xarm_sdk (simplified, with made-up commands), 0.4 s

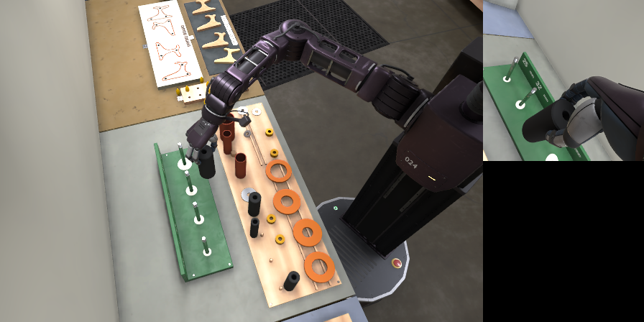R 500 -423 245, 0 1 -100, 100 0 0, 41, tips 13 12 104, 20 66 105, 5 66 105, -8 35 47, -18 35 43. Base. Camera 761 17 1028, -35 -39 -85, -75 66 1
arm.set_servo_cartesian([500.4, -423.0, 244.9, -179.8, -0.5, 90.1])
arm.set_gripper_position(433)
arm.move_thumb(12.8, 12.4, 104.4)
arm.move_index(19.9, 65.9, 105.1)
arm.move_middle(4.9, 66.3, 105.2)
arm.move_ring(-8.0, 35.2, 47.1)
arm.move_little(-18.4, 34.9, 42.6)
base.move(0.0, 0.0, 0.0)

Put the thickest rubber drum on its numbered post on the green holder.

arm.set_servo_cartesian([500.1, -525.3, 249.2, -179.9, -0.1, 90.0])
arm.set_gripper_position(281)
arm.move_thumb(13.9, 30.4, 101.2)
arm.move_index(18.7, 57.1, 103.9)
arm.move_middle(5.4, 56.4, 102.9)
arm.move_ring(-8.1, 35.3, 47.0)
arm.move_little(-18.2, 35.0, 42.4)
base.move(-0.1, -0.1, 0.0)
